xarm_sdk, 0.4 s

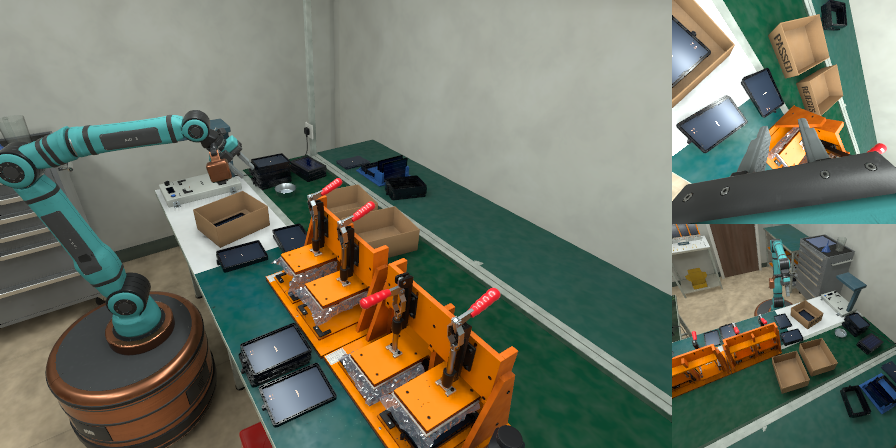R 551 -143 362, 60 -12 -79, 75 -27 60, 40. Base. Camera 168 -1445 967, 42 73 -54, 86 -51 -1
arm.set_servo_cartesian([551.0, -143.4, 362.1, 142.8, -4.0, 73.5])
arm.set_gripper_position(306)
base.move(0.0, 0.0, 0.0)

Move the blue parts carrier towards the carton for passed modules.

arm.set_servo_cartesian([477.9, -229.7, 355.8, 139.8, -11.0, 61.9])
arm.set_gripper_position(268)
